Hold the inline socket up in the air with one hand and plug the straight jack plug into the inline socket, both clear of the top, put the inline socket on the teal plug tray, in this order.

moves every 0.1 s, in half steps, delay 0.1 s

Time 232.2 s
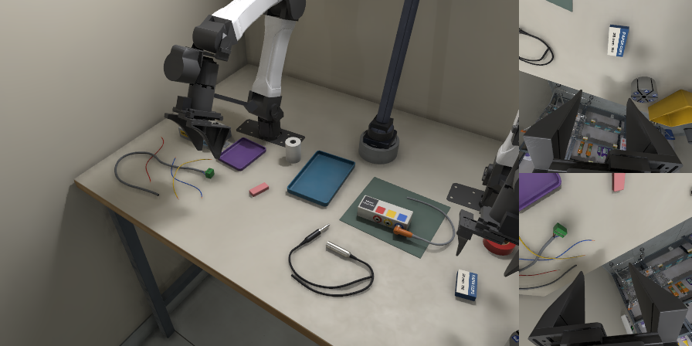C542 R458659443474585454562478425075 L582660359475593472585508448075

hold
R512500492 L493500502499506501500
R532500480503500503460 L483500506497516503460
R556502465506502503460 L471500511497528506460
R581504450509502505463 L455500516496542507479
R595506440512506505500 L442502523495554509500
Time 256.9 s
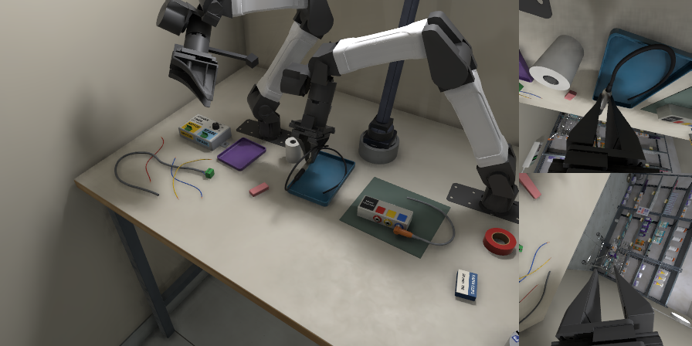C542 R462630449489548413533419451028 L520676449476587457586498449013

hold
L495522485493498502500
L494528471492500503500
L495538461489500503500
L499542456
L497536459489502503500
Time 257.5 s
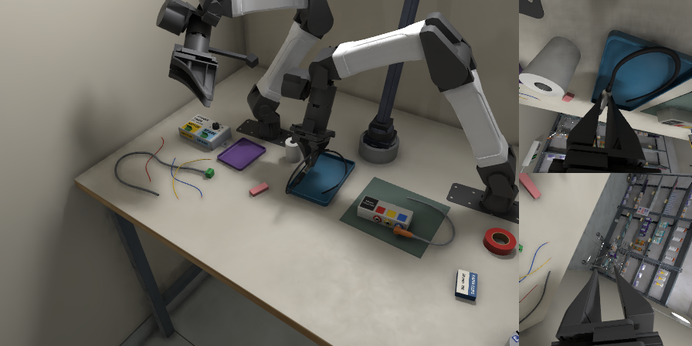C542 R462630449489548413533419451028 L521680447477586454586496449013

L490526464490502508500
L487522472
L489522479493502507500
L494524483
L494526483494500503500
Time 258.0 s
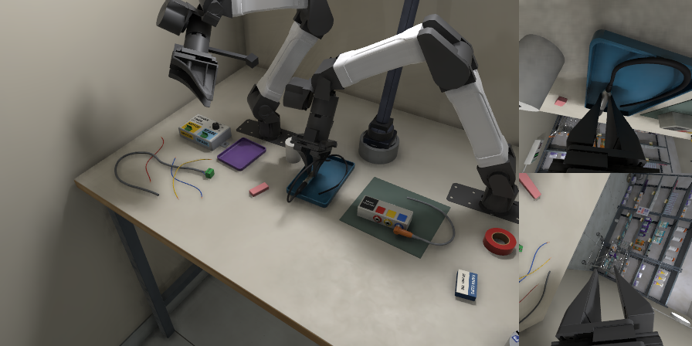C542 R462630449489548413533419451028 L520683444475585453585496448013

hold
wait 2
L483492489496498504500
L473466494498496509500
L470470489496496504500
R501488499 L468484484494496500500
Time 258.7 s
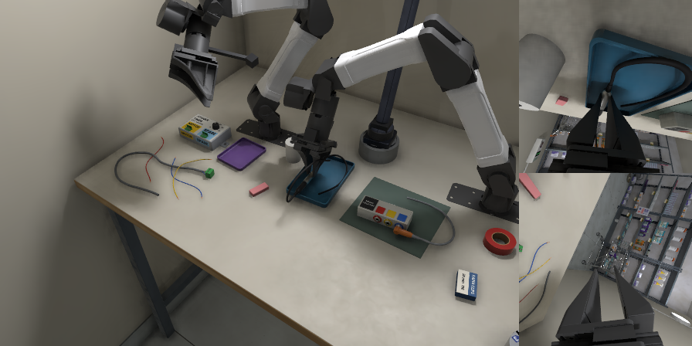C542 R462630449489548413533419451028 L520683444474584453585497448013

L476506478
L490534472491496492500
L503546470
L503542476
hold
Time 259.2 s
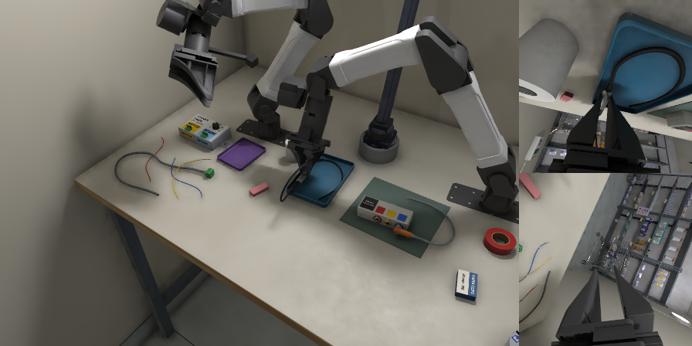C542 R462630449489548413533419451028 L516682443475584452586497450013

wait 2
L509526484494500495500
L518532481494500492500
L523538481492500490500
L529540480492500488500
L530540482494500486500
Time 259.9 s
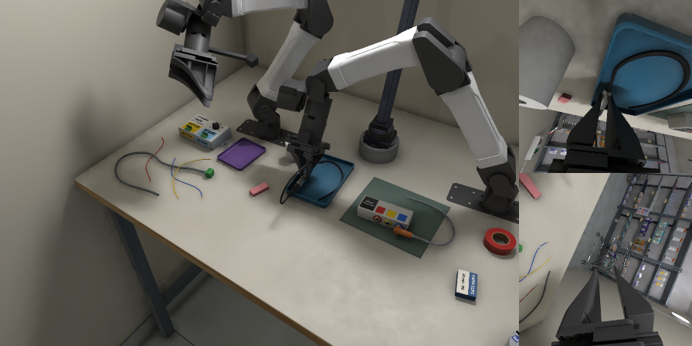C542 R462630449489548413533419451028 L516683442474583451586498450013

L532540480
hold
hold
L520530483495500487510
L511522488495500490508
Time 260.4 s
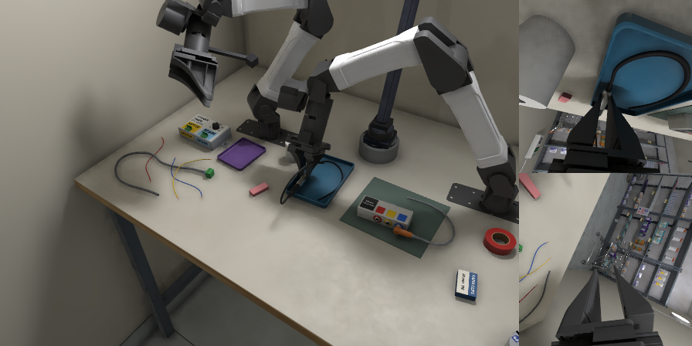C542 R462630449489548413533419451028 L516683442473583451586498450013

L508522488497500492500
L507514490
L500476500500498500500
L493436510503494506500
L508410512507494507500
L522394512510494509500
L537386498513496515500
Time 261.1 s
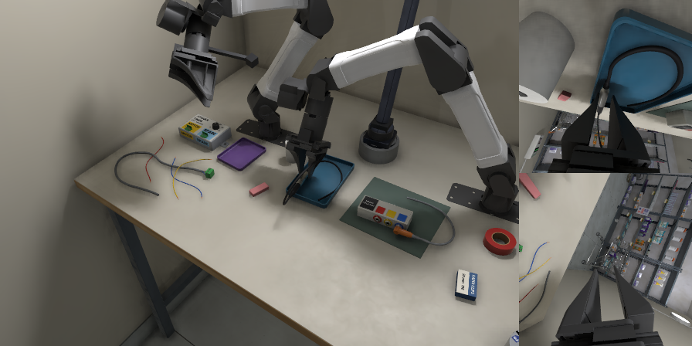C542 R462630449489548413533419451028 L516680443474583451587498450021

L553384489517500520500
L559392486517502523500
L563412482517502520500
L552434485515502519500
L538452488514502518500
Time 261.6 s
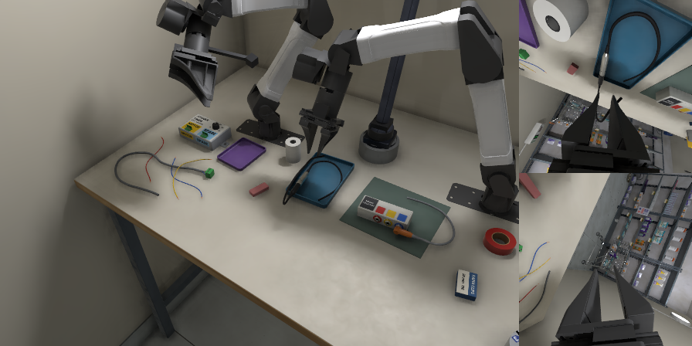C542 R462630449489548413533419451028 L522663440466583456587511452021

L524468495
hold
hold
hold
hold
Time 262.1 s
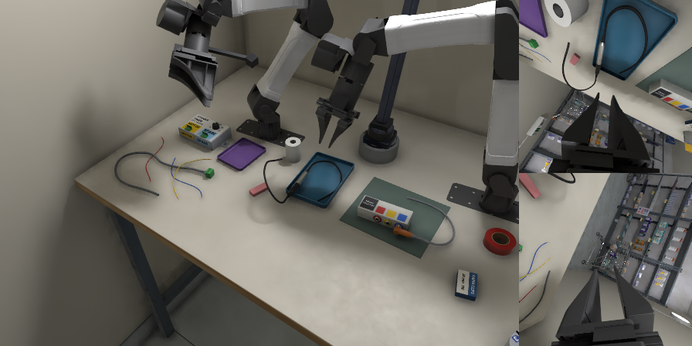C542 R462630449489548413533419451028 L527657438460583460586519453021

hold
hold
hold
hold
hold
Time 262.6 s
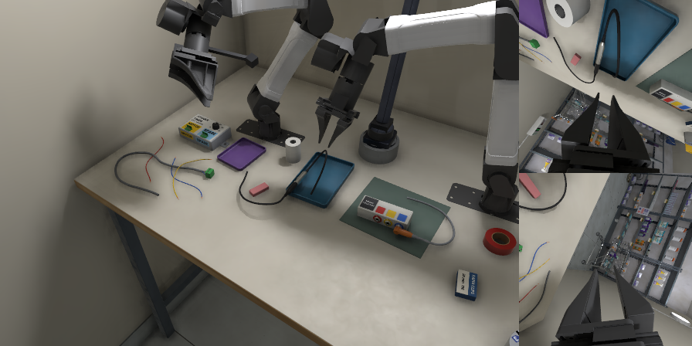C542 R462630449489548413533419451028 L527657439460583460586519453021

hold
hold
hold
hold
hold
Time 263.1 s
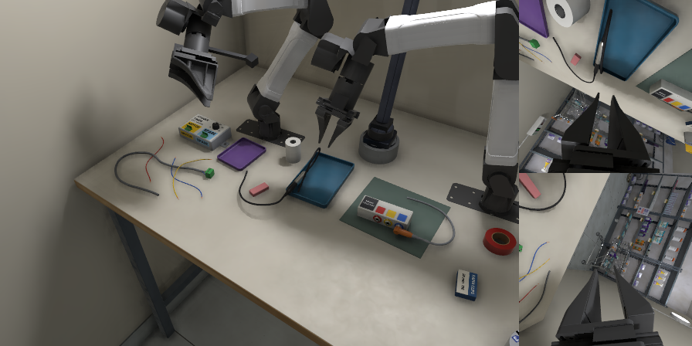C542 R462630449489548413533419451028 L527657439460583460586519453021

hold
hold
hold
hold
hold
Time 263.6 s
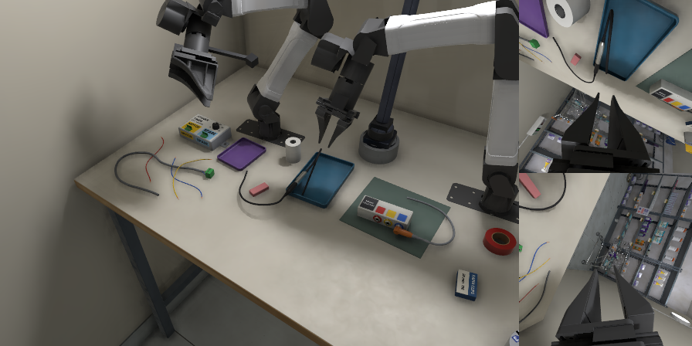C542 R462630449489548413533419451028 L527657439460583460586519453021

hold
L518490486506502508500
L534482469510502512500
L554470449514500518500
L566458430518498525500
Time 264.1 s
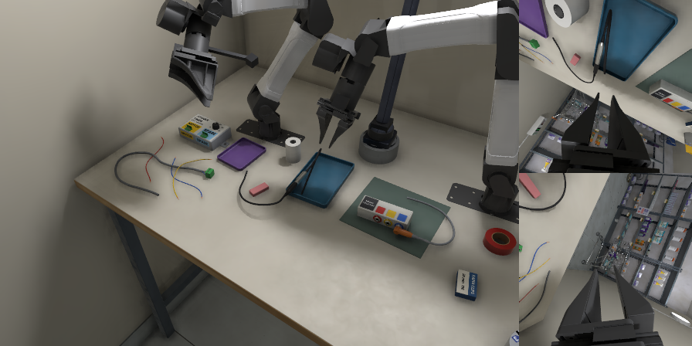C542 R462630449489548413533419451028 L529657437460583461586520453021

L567450426518498527500
L567454429517500529500
L562464440515502525500
L552474452512506519500
L535486470509506514500
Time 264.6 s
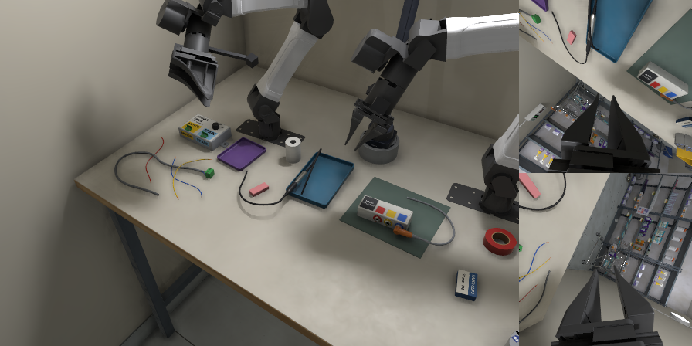C542 R462630449489548413533419451028 L541650424450580466584536459021

L519494485
hold
hold
hold
hold
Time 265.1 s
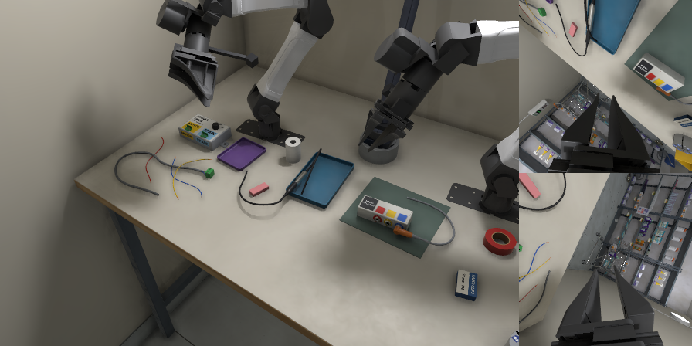C542 R462630449489548413533419451028 L545648421446579470582540458021

hold
hold
hold
hold
hold
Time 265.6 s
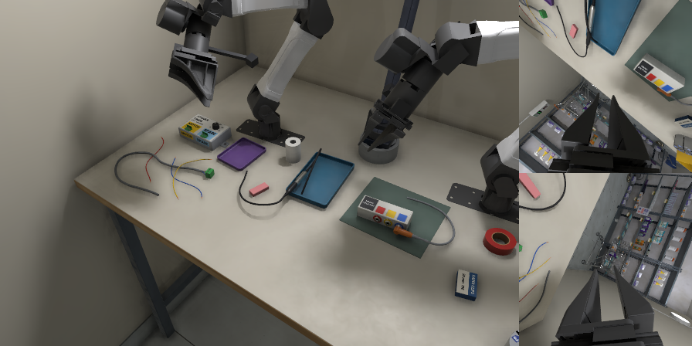C542 R462630449489548413533419451028 L545648421446579470582540458021

hold
L500502497
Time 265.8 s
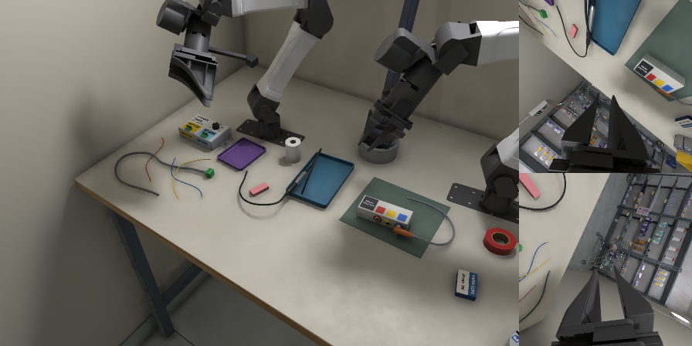C542 R462630449489548413533419451028 L545648421446579470582540458021

done
